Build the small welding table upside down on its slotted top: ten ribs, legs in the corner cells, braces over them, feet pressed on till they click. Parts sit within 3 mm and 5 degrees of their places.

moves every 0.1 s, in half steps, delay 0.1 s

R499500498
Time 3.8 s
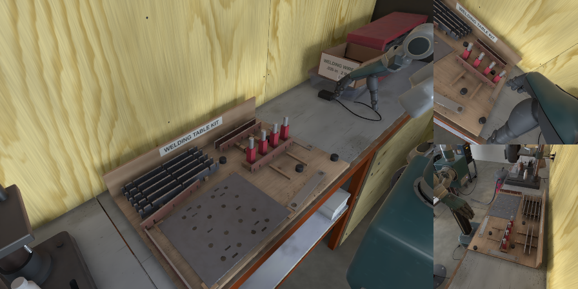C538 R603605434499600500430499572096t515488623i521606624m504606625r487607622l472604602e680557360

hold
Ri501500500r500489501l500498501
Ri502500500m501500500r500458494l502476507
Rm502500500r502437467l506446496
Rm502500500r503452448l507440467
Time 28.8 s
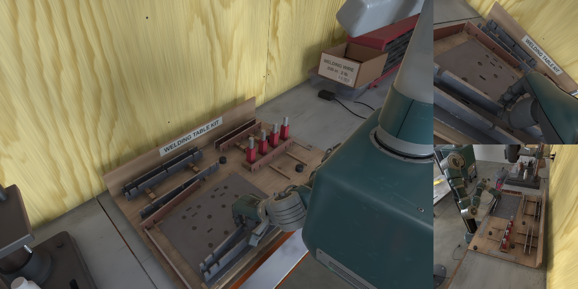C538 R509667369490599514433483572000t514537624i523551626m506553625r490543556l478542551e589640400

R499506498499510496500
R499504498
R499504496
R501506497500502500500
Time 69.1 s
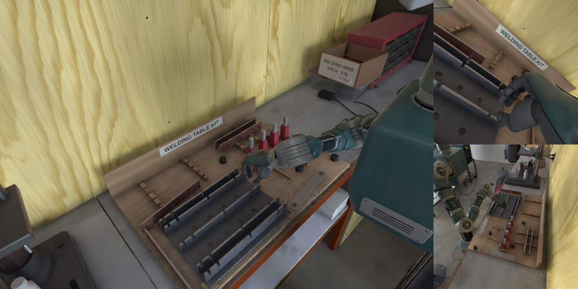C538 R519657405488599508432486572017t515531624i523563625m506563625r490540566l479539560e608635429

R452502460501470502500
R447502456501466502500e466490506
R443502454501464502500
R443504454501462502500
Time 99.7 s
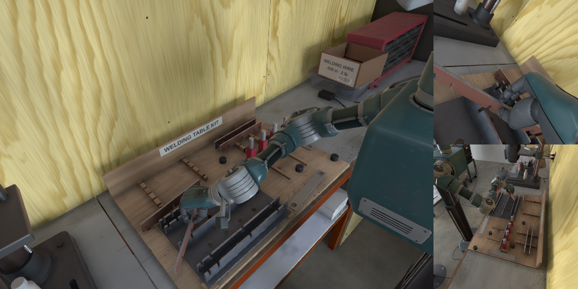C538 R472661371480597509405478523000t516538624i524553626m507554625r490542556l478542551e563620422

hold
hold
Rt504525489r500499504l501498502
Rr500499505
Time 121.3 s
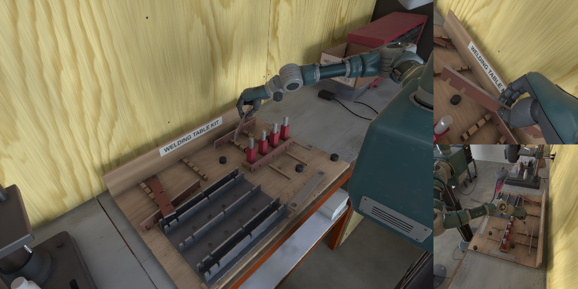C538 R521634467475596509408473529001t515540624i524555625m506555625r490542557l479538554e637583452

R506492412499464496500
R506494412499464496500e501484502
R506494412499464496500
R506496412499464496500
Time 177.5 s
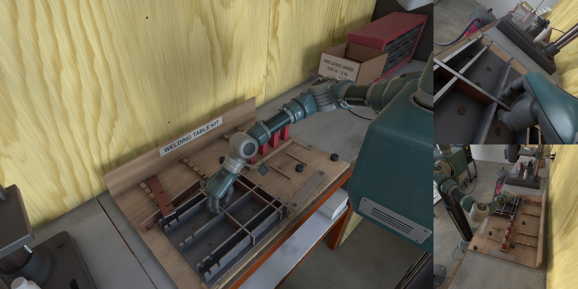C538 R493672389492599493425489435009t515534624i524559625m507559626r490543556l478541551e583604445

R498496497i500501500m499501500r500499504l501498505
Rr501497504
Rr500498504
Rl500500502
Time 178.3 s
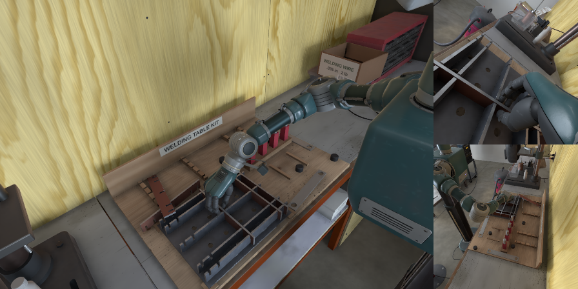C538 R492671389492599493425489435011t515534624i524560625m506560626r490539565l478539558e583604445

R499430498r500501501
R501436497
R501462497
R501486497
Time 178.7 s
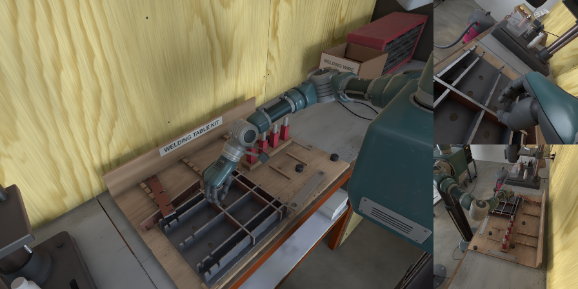C538 R492657389491599493425489435011t515534624i524560625m506560626r490540566l479539560e584596448

hold
hold
B500501500
B500506500
B501517500
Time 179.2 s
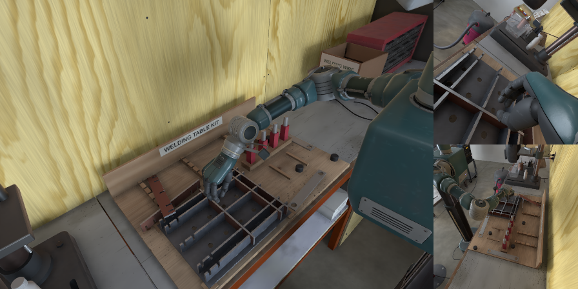C538 R492657389492599493425489435011t515534624i524560625m506560626r490540566l479539560e583596448

B502531500
R494500492 B503543501
B503552501
B503558501
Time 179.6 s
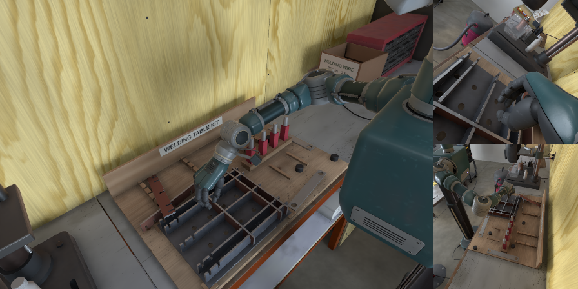C538 R484657381491599493425489435011t515534624i524560625m506560626r490540566l479539560e574596440

B504561500
B504561500
B504559500
B503555500
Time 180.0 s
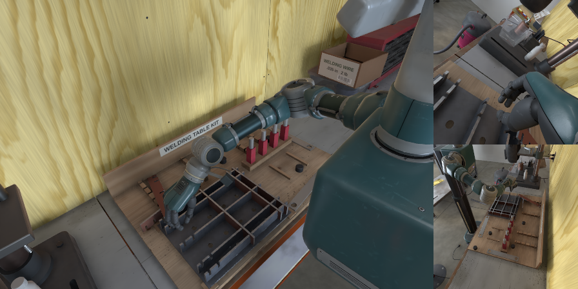C538 R464657364492599493425489435011t515534624i524560625m506560626r490540566l479539560e555596423

B503548500
B503539500
B502527500
B501515500
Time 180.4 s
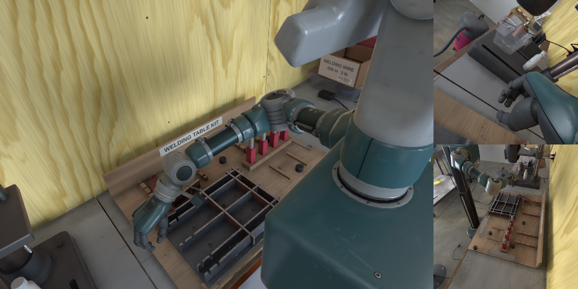C538 R447657350492599493425489435011t515534624i524560625m506560626r490540566l479539560e539596410

hold
hold
hold
hold
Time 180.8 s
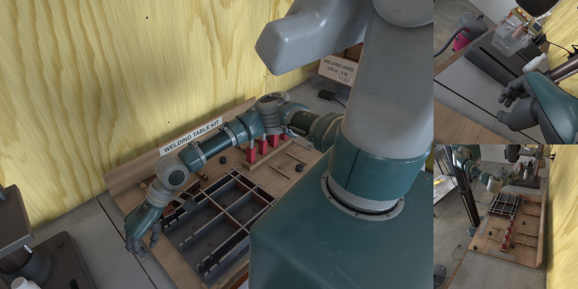C538 R445657348492599493425489435011t515534624i524560625m506560626r490540566l479539560e536596407

hold
hold
hold
hold
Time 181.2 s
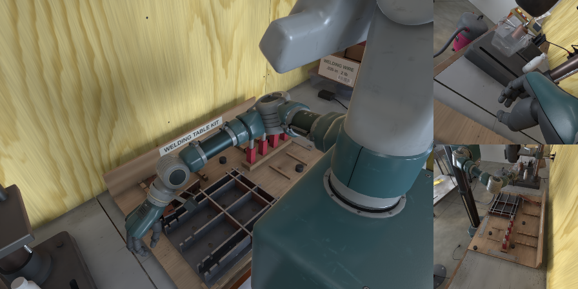C538 R445657348492599493425489435011t515534624i524560625m506560626r490540566l479539560e536596407

hold
Rt500496501i500506502m500498498
Rt500483503i499520504m499488487
Rt499467501i495534501m499482468
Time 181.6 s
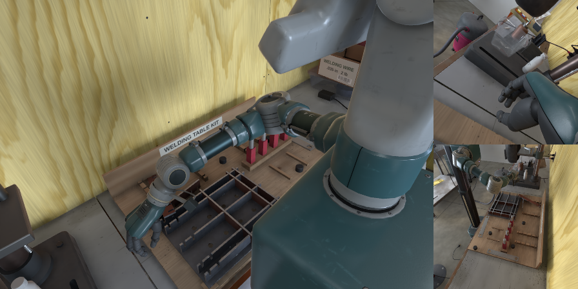C538 R445657348492599493425489435015t515531625i524564627m506558624r490540566l479539560e536596407

Rt500462498i492536496m500487460
Rt500471496i493524495m501496468
hold
Ri498503499
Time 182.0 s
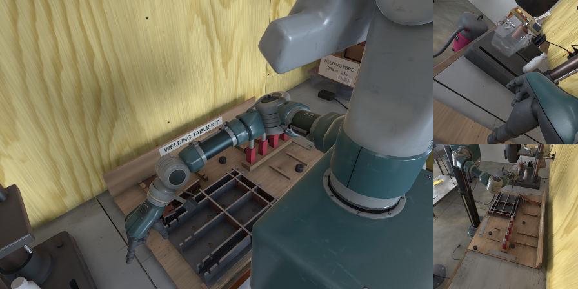C538 R445657348492599493425489435067t515490624i516604624m506542579r490540566l479539560e536596407

Rm500501497
R499500498t500502501i499498501
R498502518502502499500t501507501i500493501m500501498
R496506541502504496500t500512501i500489501
R494510567501508494500t500513501i500487498
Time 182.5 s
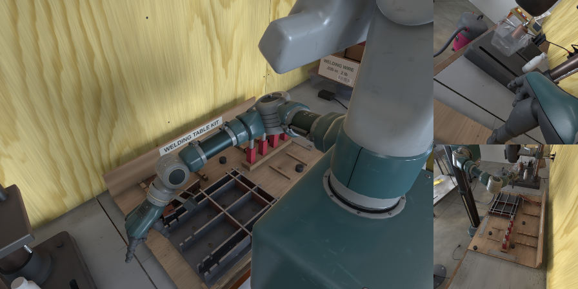C538 R445657349492599493425489435068t515490624i515602625m506543575r490540566l479539560e536596407

R492512582500510493500i500487491
R490514593502510492500i500487484
R489516596503510493500t500501497i501491486
R489514596503512493500t500505493i500497493e498496501
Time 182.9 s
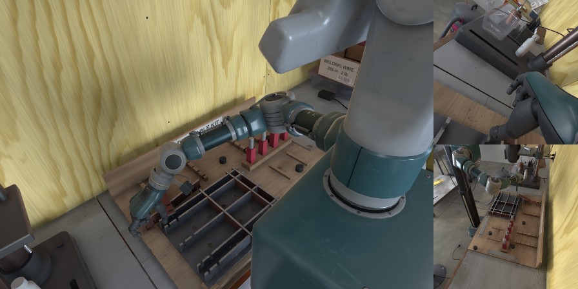C538 R443660367497600494420494440044t515503625i515582615m506544574r490540566l479539560e539596408

R490514598503512491500t501511485i501499498
R490512598503512491500t500511484i500499499
R491516595502510492500t500507497i500496498m500500499r500500499l500500499
R491516595503510493500t499495505i500499500m501500500r499500500
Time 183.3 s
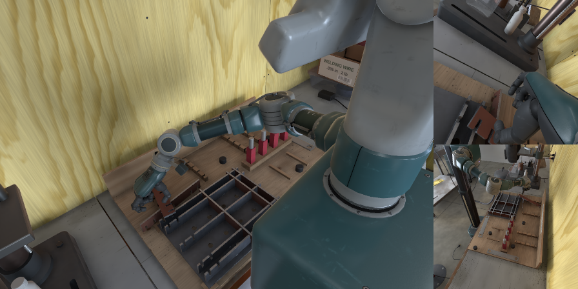C538 R441663388502600496415500447031t516515611i516578608m506544574r490540566l479539560e538596408

R490516590503510493500t500500497i500501500m500500501r500500501
R494520567501510494500t500503496i500497499m500500499r500500499
R495526537502506496500t500500496i500501500m499500500r501500500
R500520514t499499500i500500501
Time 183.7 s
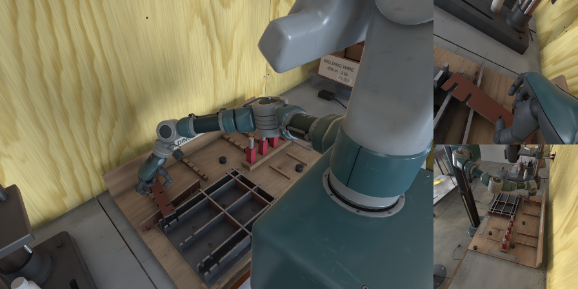C538 R439668408507600496411505454028t516516609i516575607m506544574r490540566l479539559e532599404

R501506502502502499500t500500497i499502501m500500501l500500501
R501498497500502500500i500501500r499500500
hold
R501500497
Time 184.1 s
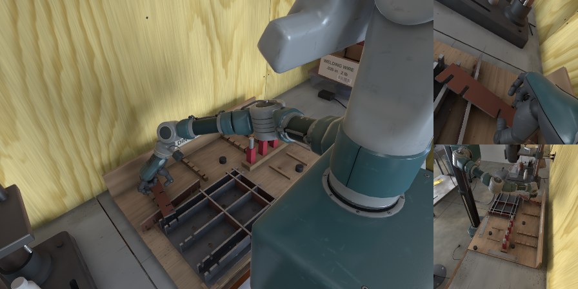C538 R439669410508600496411505455029t516516607i516577608m506544575r490540566l479539560e532600404

R501514497
R503526498
R503528498
R502522499
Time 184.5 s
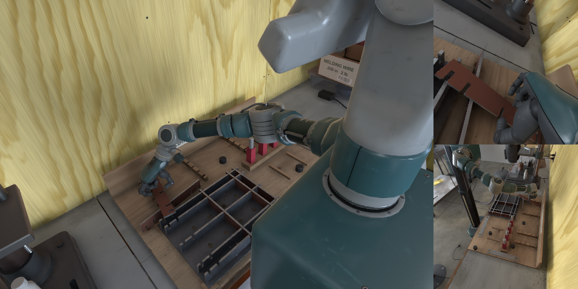C538 R439674410508600496411505455029t516516607i516577607m506544575r490540566l478539560e531602403

R501518497
R501514497e491502494
hold
R501500497
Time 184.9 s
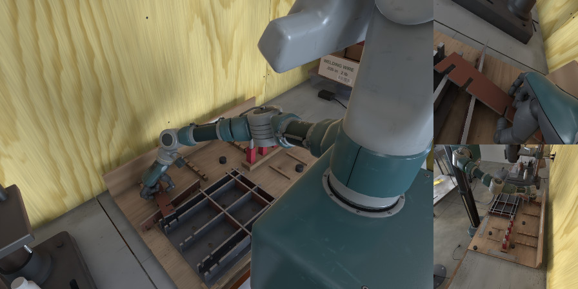C538 R439677410508600496411505455029t516516607i516577607m506544575r490540566l478539560e530603402

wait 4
R502498496
hold
hold
hold
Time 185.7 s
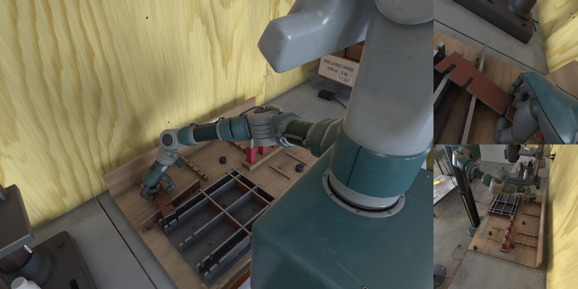C538 R440677410508600496411505455029t516516607i516577607m506544575r490540566l478539560e530603402

Rt501505500i501495500
hold
Ri501495500
R502498499t500503500i499500500
hold
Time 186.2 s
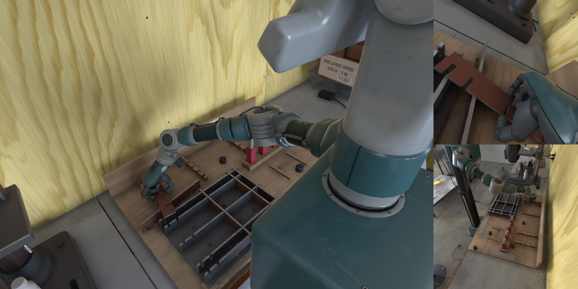C538 R439677410508600496411505455022t517521607i517573608m506544575r490540566l478539560e530603402

Rt500500499
Rt500501499i501495499m500500499r500500499l501500499
Rt500504498i501491497m500500497r500500497l501500497
Rt500503499i501493498
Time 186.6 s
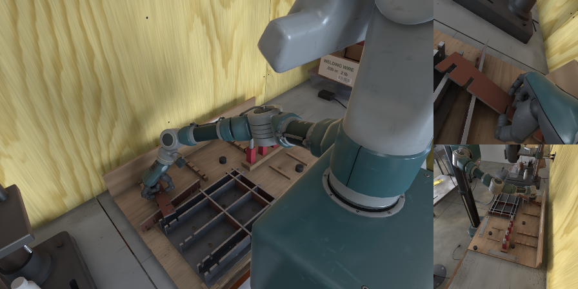C538 R440677410508600496411505455021t516522606i517572608m506544574r490540565l479539559e530603402

Rt501505499i501493498m500500497r500500497l501500497
Ri501494499m500500497r500500497
Rm500500497l501500498
Rm500500497r500500497l500500498
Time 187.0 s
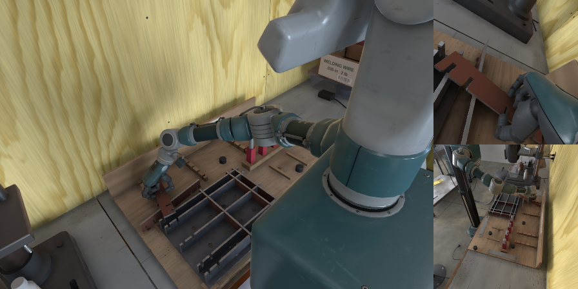C538 R440677410508600496411505455019t517523606i517570608m506544569r490540561l479539555e530603402

hold
Rm500500497r500501497l500501498
hold
Rm500500497r500501498l500501498
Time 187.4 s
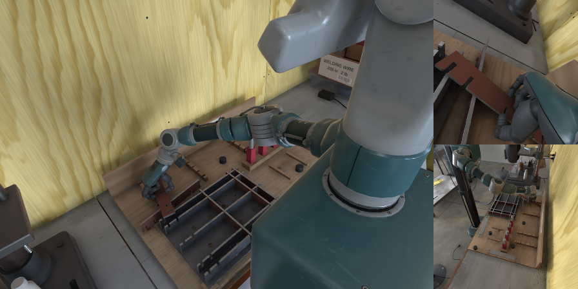C538 R440677410508600496411505455019t517523606i517570608m506544566r490540558l479540553e530603402

hold
Rm500501498r500501499l500501499
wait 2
Rt500506498i501493497r500502499l500501499
Ri501492497
Rt500507498
hold
R501496494
R502494496
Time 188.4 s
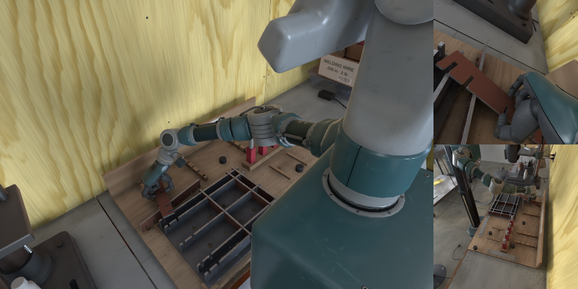C538 R440677410508600496411505455019t517523606i517570608m506545563r490543556l478542551e530603402

R501494497
R501492497
Rt500508498i502491497
Rt500510497i502489496
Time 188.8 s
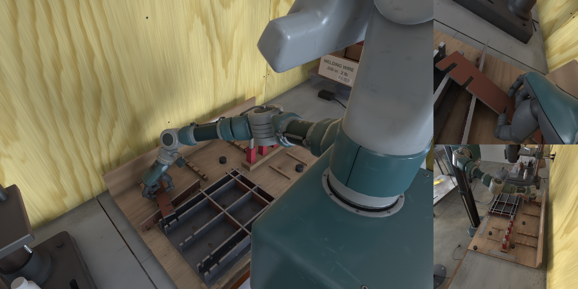C538 R440677410508600496411505455019t517523606i517570608m506545563r490543556l478542551e531603402

Rt501512496i502487495
Rt501514495i502486494
R499494496t502516494i503484493
R499486496
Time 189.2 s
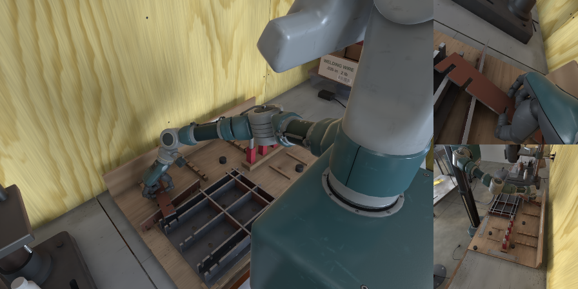C538 R440677410508600496411505455019t516523606i517569608m506545563r490543556l478542551e531603403

R502478496500502500500
R502478496500506500500
R503482498501508502500
R503486501503514501500
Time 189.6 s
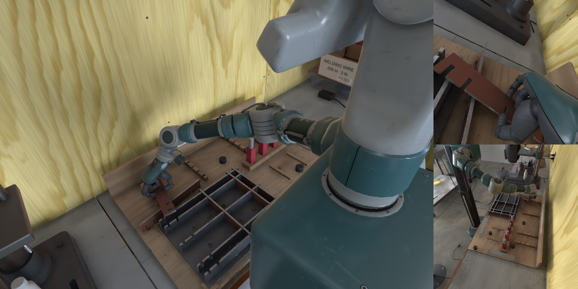C538 R440674410508600496410505457018t517524606i518569608m506545563r490543556l478542551e532601404

R501490502503520501500
R499494503503524501500
R503494505504528502500
R503494505504532502500
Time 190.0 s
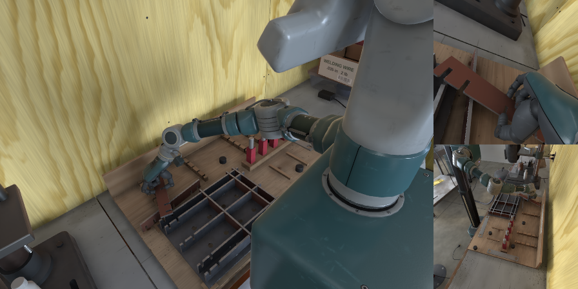C538 R440673411507600496405505469018t517524606i518569608m506545563r490543556l478542551e536599406

R504496507504532502500e512482511
R502496506504532502500e507478510
R502494506504534502500
R502494503503534501500
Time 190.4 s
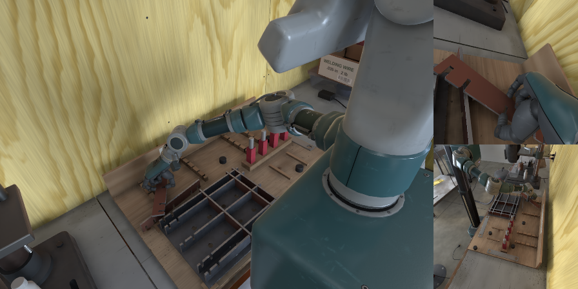C538 R441672413504600498400504496018t517524606i518569608m506545563r490543556l478542551e540594409

R503494505503532501500
R504496507504532502500
R504496507504532502500
R506496508504534502500
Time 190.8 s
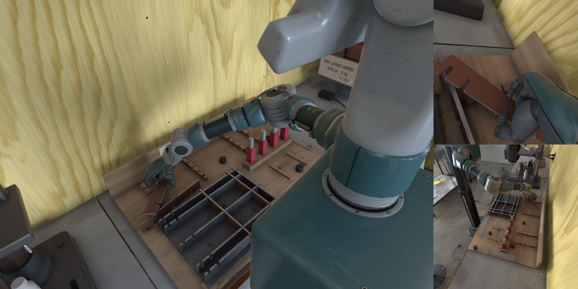C538 R441672415503600499401503516018t517524606i518569608m506545563r490543556l478542551e541592410

R506498508506534501500
R509500511504532499500e499504498
R512498514504532499500e499504498
R517500518506532498500e499506498
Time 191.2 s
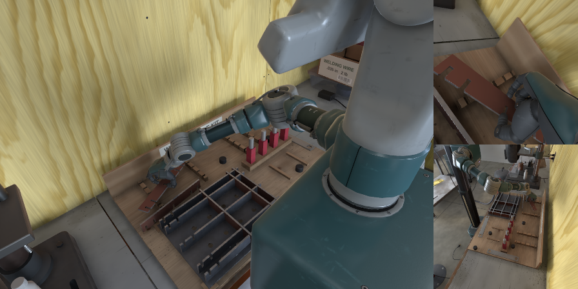C538 R442672418502600502408501540018t517524606i518569608m506545563r490543556l478542551e542593410

R520502520508532497500
R522504522507532496500
R522502522507530496500
R517502518505524497500
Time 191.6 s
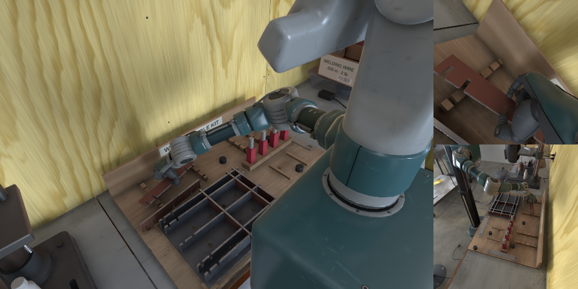C538 R447674423504600505420500561018t517524606i518569608m506545563r490543556l478542551e542595409

R513500513506520498500
R511500509503514498500
R508498504503510498500
R504498502502506499500
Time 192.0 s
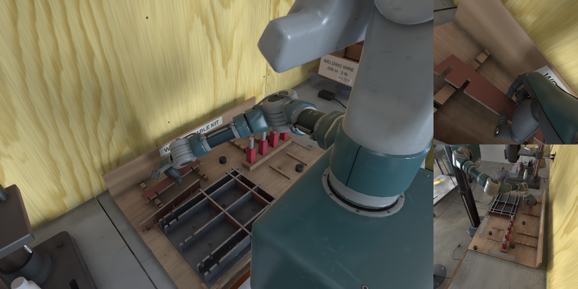C538 R450675427507599508431499573018t517524606i518569608m506545563r490543556l478542551e542596409

hold
hold
hold
R501498497497502502500
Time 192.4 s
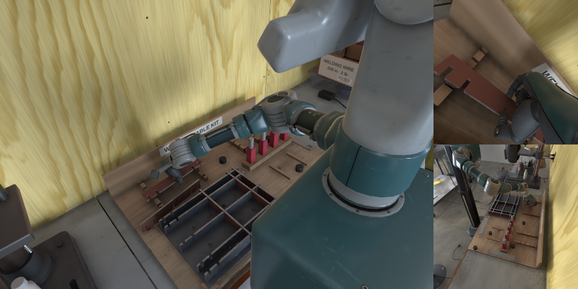C538 R450675427508599508433499574018t517524606i518569608m506545563r490543556l478542551e542597409

R501502497492504506500
R502508499
R501508497
R498508497
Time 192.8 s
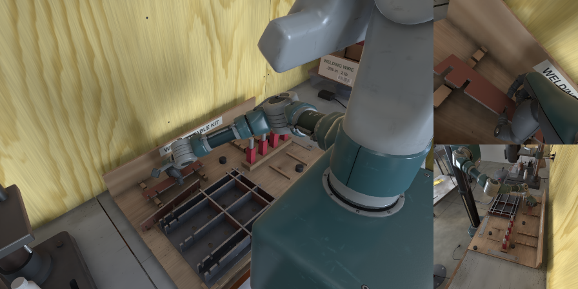C538 R450677428506600504434501575018t517524606i518569608m506545563r490543556l478542551e542598409

R499506496
hold
R501498497
hold
hold
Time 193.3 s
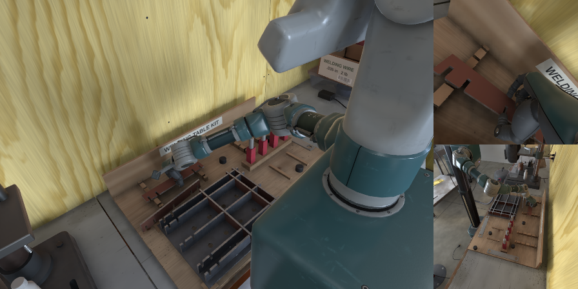C538 R450678427505600504434500575018t517524606i517569608m506545563r490543556l478542551e542599408

R501500497t502512496i501488495
Rt501504499i500496499
Rt500499500i501500500
Rt500498500i501501500
R501502497t499498500i500501500
Rt499498500i499502500
Rt498495500i499506499m500500502r500499501l500499501
Rt497493501i498508500m500499505r500499502
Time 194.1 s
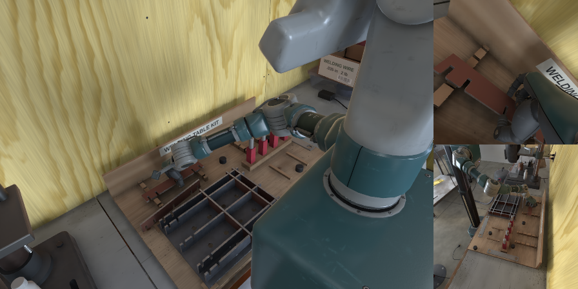C538 R450678427505600504434501575022t516521607i518572608m506545563r490543556l478542551e542599408

Rt500495501i499505500m500500506r500498506l501498505
Rt501499500i499501500m500500506r500499504l501499504
Rm500500505r500497504l501499506
Rm500499504r500498503
